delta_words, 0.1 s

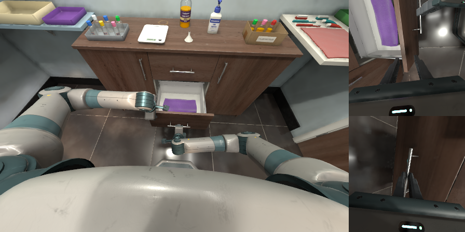R 33 780 354, 5 67 74, 4 -74 67, 12. L -119 627 387, 1 93 37, -2 37 -93, 48. Base. Head 4 60. Camera 1209, 0 87 50, 100 0 0

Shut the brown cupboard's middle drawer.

R right 1 up 1 away 12 tipaway 0 close 12 L right 0 B500500500 E500499
